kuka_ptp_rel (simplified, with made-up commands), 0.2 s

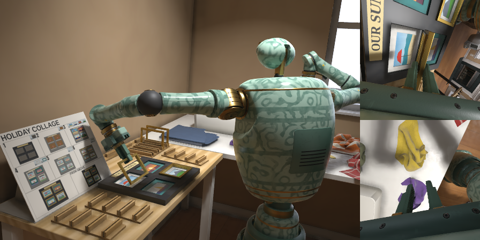R joints 103 84 -55 129 -137 162 -94, 321 -370 306, -1 1 -100, -96 29 1, 26. L joints 58 96 -70 76 -117 135 -119, 237 592 104, -48 -42 -77, -56 -53 64, 12. Torso joints 253. Base. Camera -1041 946 605, 89 -40 -24, -40 -92 6

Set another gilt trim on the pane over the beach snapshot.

L: PTP_REL {A1 -0.51, A2 -0.65, A3 -0.31, A4 -1.24, A5 0.43, A6 0.11, A7 -1.26}
L: GRIP(0.0)
